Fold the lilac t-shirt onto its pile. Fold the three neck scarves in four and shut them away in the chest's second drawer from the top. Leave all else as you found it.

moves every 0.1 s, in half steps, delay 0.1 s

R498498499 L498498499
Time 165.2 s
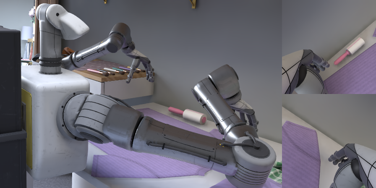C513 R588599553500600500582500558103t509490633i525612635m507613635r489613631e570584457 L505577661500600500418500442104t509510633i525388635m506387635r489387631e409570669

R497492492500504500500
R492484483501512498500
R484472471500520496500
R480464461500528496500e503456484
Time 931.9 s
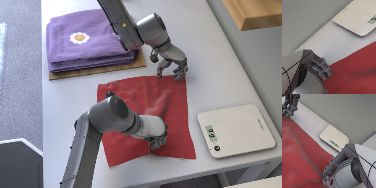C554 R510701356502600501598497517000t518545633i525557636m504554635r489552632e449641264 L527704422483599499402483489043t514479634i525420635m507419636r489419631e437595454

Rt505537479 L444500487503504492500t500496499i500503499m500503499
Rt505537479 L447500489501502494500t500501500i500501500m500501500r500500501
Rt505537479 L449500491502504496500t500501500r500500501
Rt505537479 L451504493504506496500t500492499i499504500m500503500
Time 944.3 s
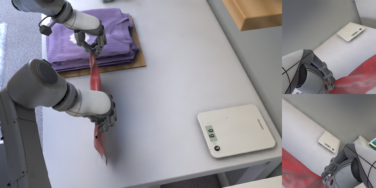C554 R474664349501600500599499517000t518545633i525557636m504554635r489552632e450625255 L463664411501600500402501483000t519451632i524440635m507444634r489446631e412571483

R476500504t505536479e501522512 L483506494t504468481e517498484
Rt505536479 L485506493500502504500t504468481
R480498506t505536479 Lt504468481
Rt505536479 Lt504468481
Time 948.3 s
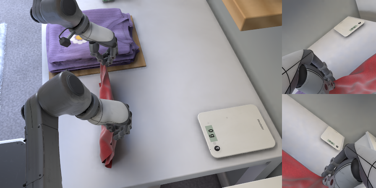C554 R485677350495600499598505517000t518545633i525557636m504554635r489552632e449629255 L473676412495600499402495483000t519451632i524440635m507444634r489446631e417578481

R519524504498500504500t505536479 L519526504500500504500t504468481
R519524504t505536479 L519524504500500504500t504468481e529520471
R519522504500500502500t505536479 L517526504t504468481
R519522504500500502500t505536479 L516526502500500502500t504468481
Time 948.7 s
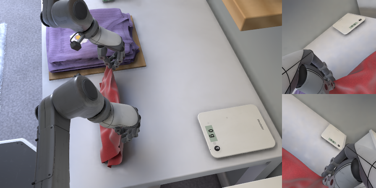C554 R490682351493600499598507517000t518545633i525557636m504554635r489552632e449630256 L478681413492600499402492483000t519451632i524440635m507444634r489446631e419580480

R519524504498500502500t505536479 L517524504500500504500t504468481
R519524504498500502500t505536479 L519524504t504468481
R519522504500500502500t505536479 L518526502500500502500t504468481
R519524504500500502500t505536479 L517526504500500504500t504468481
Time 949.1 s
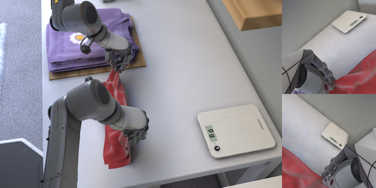C554 R495686352490600498598510517000t518545633i525557636m504554635r489552632e450632258 L483686414490600498402490483000t519451632i524440635m507444634r489446631e421583478

R519524504498500504500t505536479e518506538 L517524504t504468481
R519522504t505536479e518506540 L517526504500500502500t504468481
R519522504500500502500t505536479i494474487e516510541 L517526504500500504500t504468481
R519524504500500502500t505536479 L517526504500498504500t504468481
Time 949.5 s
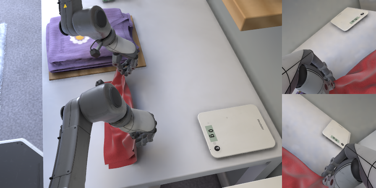C554 R500691353488599498598513517000t518545633i525557636m504554635r489552632e451632260 L488691415488599498402488483000t519451632i524440635m507444634r489446631e423586476

R519522504498500502500t505536480 L517524504500500504500t504468481m499510495
R519522504498500502500t505536480 L519524504500500504500t504468481e536528454
R520522504500500504500t505536480 L519524506t504468481
R520522502500500504500t505537480 L519522504500500504500t504468481
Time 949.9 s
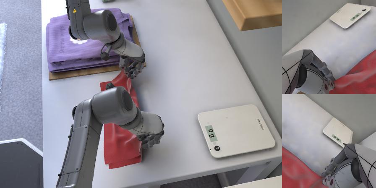C554 R505696354485599497597515517000t518545633i525557636m504554635r489552632e452634263 L493696416485599497403485483000t519450632i524440635m506444634r489446631e426588473

R520520504498500502500t505537480 L517524504501500506500t504468481
R520520504498500502500t505537480 L517524506t504468481
R520520504498500504500t505537479m501488493 L517524504500500504500t504468481
R520520504t505537479 L517524504501500506500t504468481
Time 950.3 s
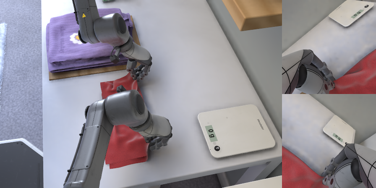C554 R510700354482598497597518517000t518546633i525557636m504554635r489552632e453635266 L498700416482598497403482483000t519450632i524440635m506444634r489446631e428590470

R520522504500500504500t505537479i493473487 L517524506t504468481
R519522504500498504500t505537479 L517524506502500504500t504468481
R517518506t505537479 L515524507t504468481
R515518509500498502500t505537479m501487493 L515522505500500504500t504468481
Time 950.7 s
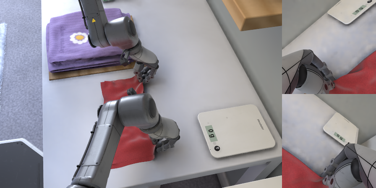C554 R516705355479598496596521517000t518546633i526556636m505554635r489552632e454636270 L504704417479598497404479484000t519450632i524440635m506444634r489446631e431593467

R511518509t505537479 L515522507t504468481
R507514509500498502500t505537479 L511520505t504468481
R499510512t505536479m503489494 L502516502502500502500t504468481
Rt505536479 L494510501t504468481
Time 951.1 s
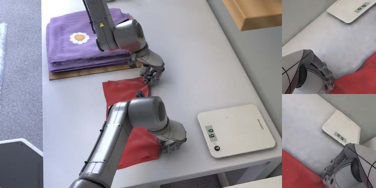C554 R521708356478597496596523517000t518546633i527556636m502553635r489549631e455637274 L509708418478597496404477483000t519450632i524440635m506444634r489446631e433596463

Rt505536479 Lt504468481
R485498510t505536479 Lt504468481
Rt505536479 Lt504468481
R483498514t505536479 Lt504468481
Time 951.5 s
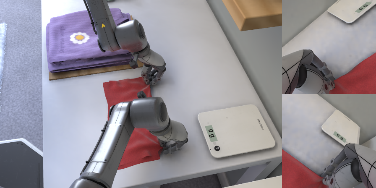C554 R521709355478597496596522516000t518546633i527556636m502553635r489549631e455637275 L509708418478597496404478483000t519450632i524440635m506444634r489446631e433597463

Rt505536479 Lt504468481
Rt505536479 L486506497t504468481
R481494516t505536479 L488506497t504468481
Rt505536479 L488506497t504468481
Rt505536479 Lt504468481
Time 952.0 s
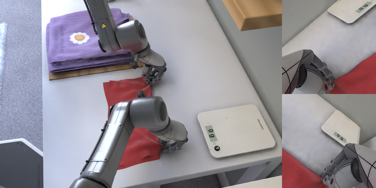C554 R521708356478597496596522516000t518546633i527556636m502553635r489550631e455637275 L510708418478597496404478483000t519450632i524440635m506444634r489446631e433597462

Rt505536479 Lt504468481
Rt505536479 Lt504468481
Rt505536479 Lt504468481
R483498514t504531483i493479490m503491495r500504501 L483508496t503473485i498520491m500507496r500498501
R485498516t501512494i497497498m504503499r500511501 L485508495t500492495i499507496m500498499r500491501
R487496515t498491500i498510499m502512500r500515501 L488506497500500504500t497512501i499493500m500488501r500484501
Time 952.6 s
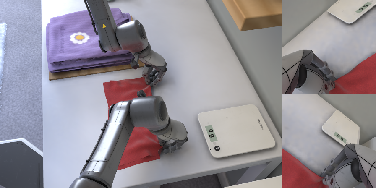C554 R521708356478597496596522516000t518546633i527556636m504554635r489551631e455637275 L510708418478598497404478483000t519450632i530442635m506443634r489445632e433597462

R487496515502494502500t497484501i499514500m502514500r500514500 L490506497t497519503i496488501m500487502r500489499
R487496515t497481503i499513499m501515501r500509499 Lt496521503i498488501m500489502r500491499
R487496515t498490502i500507500m501507501r500507500 L486506497t498511502i499494501m500495501
R487496515r500504500 L488506497t500503500m500499500
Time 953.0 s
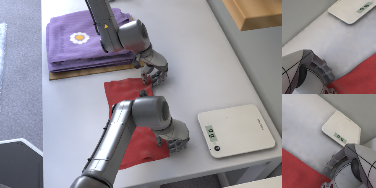C554 R523708356477597496596523517023t515531634i525571636m506570635r489568631e456637276 L511708418477597496404477483024t515469634i525429635m506429636r489430631e434597461

R486496518t500501500i500499500 Lt500499500i500501500
R484496518 L485506493
R484496518 L485506493t500499500
R484496518
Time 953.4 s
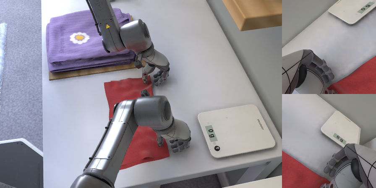C554 R524708356477597496596523516024t515530635i525571636m506571635r489571631e456637277 L513708419477597496404477483025t515470634i525429636m506429636r489429631e434597461

hold
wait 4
R480494516
hold
R480496516
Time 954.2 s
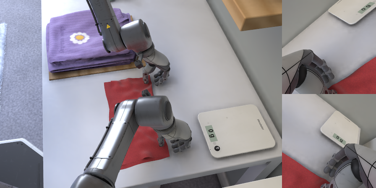C554 R524708356478597496596523516024t515531635i525571636m506571635r489571631e456636277 L513708419477597497404477483024t515469634i525429636m506429636r489429631e434597460

hold
hold
R482486518502494498500 L483496492500500500500
R484474518 L485486493
R484470518502494496500e515492549 L485484493502502500500
